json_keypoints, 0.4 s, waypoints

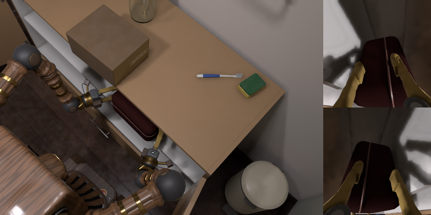R 533 -177 654, 93 34 -11, -12 1 -99, 62. L 560 113 653, 89 -44 -12, 13 -1 99, 60. Camera 163 -381 1846, 36 22 -91, 64 -76 7
{"right": {"points": [420.6, -218.1, 667.0, 537.5, -177.2, 694.1, 527.6, -176.8, 612.9]}, "left": {"points": [453.5, 165.6, 667.8, 565.7, 112.7, 693.1, 555.3, 113.3, 613.7]}}

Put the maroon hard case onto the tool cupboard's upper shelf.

{"right": {"points": [490.7, -197.9, 657.0, 608.9, -160.8, 683.9, 598.9, -160.3, 602.8]}, "left": {"points": [521.0, 149.6, 656.7, 633.0, 96.7, 682.5, 623.1, 97.5, 603.1]}}
